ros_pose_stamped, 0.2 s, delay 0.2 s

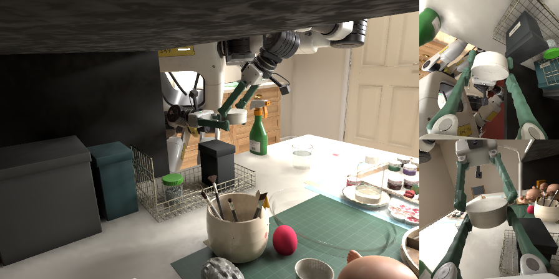R 391 284 182, 47 88 0, 88 -47 0, 81. L 390 281 228, -26 -59 -77, 91 -42 1, 90. Camera 1275 394 377, -94 -21 -27, -20 98 -5
right_pose: {position: {x: 0.3912, y: 0.2844, z: 0.1821}, orientation: {x: -0.606, y: -0.365, z: -0.606, w: 0.364}}
right_gripper: {position: 0.0812}
left_pose: {position: {x: 0.3898, y: 0.2815, z: 0.2282}, orientation: {x: 0.793, y: 0.504, z: -0.286, w: 0.188}}
left_gripper: {position: 0.0897}

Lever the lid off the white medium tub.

right_pose: {position: {x: 0.3909, y: 0.2844, z: 0.1824}, orientation: {x: -0.606, y: -0.366, z: -0.606, w: 0.364}}
right_gripper: {position: 0.0679}
left_pose: {position: {x: 0.3898, y: 0.2820, z: 0.2277}, orientation: {x: 0.793, y: 0.505, z: -0.286, w: 0.185}}
left_gripper: {position: 0.0769}
